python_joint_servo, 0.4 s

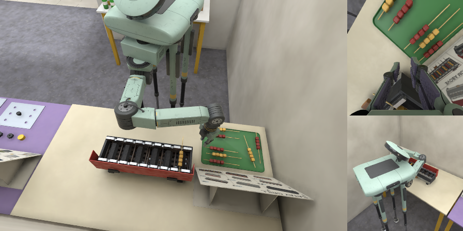R joints -16 105 -86 103 -74 91 -29, 404 456 129, 0 -1 -100, 53 85 -1, 26. Torso joints 605. Base. Camera 864 457 985, -52 -21 -83, -40 92 2
arm.servo_j([-0.272, 1.839, -1.496, 1.796, -1.289, 1.587, -0.505])
arm.gripper.move(0.026)
torso.move(0.605)
base.move(0.000, 0.000, 0.000)

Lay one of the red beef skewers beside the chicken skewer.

arm.servo_j([-0.519, 1.838, -1.628, 1.740, -1.313, 1.472, 0.185])
